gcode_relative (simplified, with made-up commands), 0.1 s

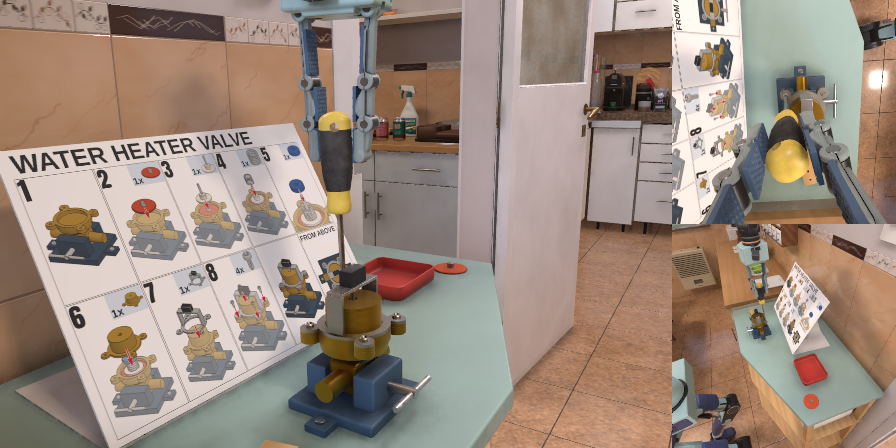R 500 189 1105, 0 0 -100, -100 -7 0, 33. Base. Camera 239 718 1157, 44 -87 -23, -90 -44 -3

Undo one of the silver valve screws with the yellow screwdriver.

G91 G1 X0.8 Y1.0 Z0.0 A-0.2 B0.2 C12.6 S23.4
